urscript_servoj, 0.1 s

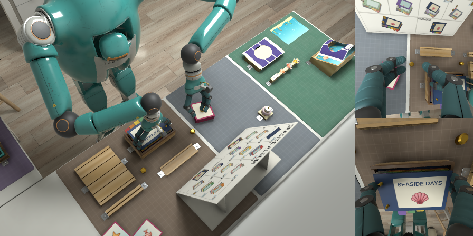R joints 64 30 -46 97 60 -106 155, 454 -69 862, 1 1 -100, 0 -100 -1, 126, tips 0 -83 141, 12 79 143, -12 79 143. L joints 95 58 -82 114 -115 66 -6, 523 102 961, 47 -14 -87, -3 -99 14, 34, tips 0 26 145, 12 -25 146, -12 -25 146. Torso joints 473. Base. Camera 913 -425 2016, -34 36 -87, 65 76 6
servoj([1.1190, 0.5202, -0.8014, 1.6873, 1.0533, -1.8526, 2.7079]) # right
rq_move(0) # right
set_thumb([0.000, -0.083, 0.141]) # right
set_index([0.012, 0.079, 0.143]) # right
set_middle([-0.012, 0.079, 0.143]) # right
servoj([1.6594, 1.0161, -1.4323, 1.9843, -2.0073, 1.1499, -0.1077]) # left
rq_move(186) # left
set_thumb([0.000, 0.026, 0.145]) # left
set_index([0.012, -0.025, 0.146]) # left
set_middle([-0.012, -0.025, 0.146]) # left
set_torso([0.473])
set_base([0.000, 0.000, 0.0000])

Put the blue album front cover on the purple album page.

servoj([1.1203, 0.5199, -0.8004, 1.6874, 1.0544, -1.8548, 2.7082]) # right
set_thumb([0.000, -0.067, 0.147]) # right
set_index([0.012, 0.067, 0.148]) # right
set_middle([-0.012, 0.066, 0.148]) # right
rq_move(185) # left
set_index([0.012, -0.025, 0.147]) # left
set_base([0.000, 0.000, 0.0001])
